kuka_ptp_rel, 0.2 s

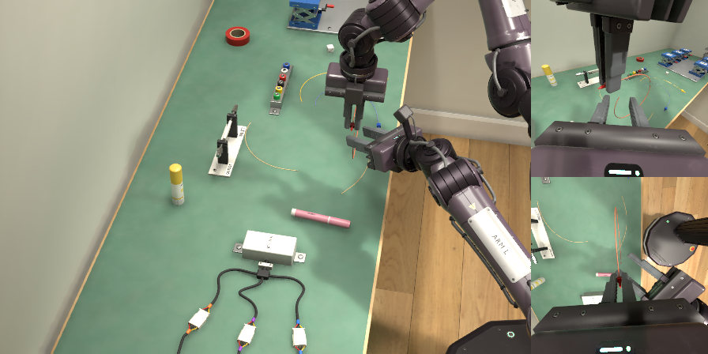R joints 16 137 -4 122 -75 45 75, 332 -402 205, 0 0 -100, -71 70 0, 8. L joints 63 -12 -76 92 -31 -28 71, 314 -396 162, 10 -93 -34, -99 -10 0, 35. Torso joints 589. Camera 1205 608 1305, -40 -61 -69, -83 55 0

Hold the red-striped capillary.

R: GRIP(0.0)
L: PTP_REL {A1 -0.05, A2 -1.25, A3 -0.37, A4 -1.99, A5 0.56, A6 0.52, A7 -0.67}
L: GRIP(29.8)
